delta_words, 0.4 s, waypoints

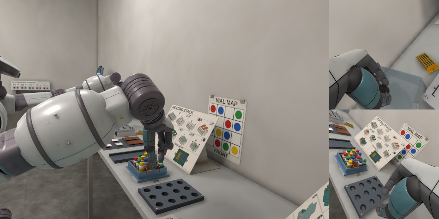R -6 258 632, 3 99 13, 46 -13 88, 12, tips 22 35 153, 23 82 155, 9 54 92. L -271 275 1751, 0 100 1, -99 0 -13, 18, tips 22 -39 152, 30 -77 154, 5 -79 154. Base. Camera 458, 1 16 99, 100 -5 0

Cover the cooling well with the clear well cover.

R left 1 up 1 tipaway 0 close 1t500500500i500500500m500500500 L left 40 up 17 near 144 tipnear 1 cw 2 close 15t502480493i499513496m501507497 B500500500
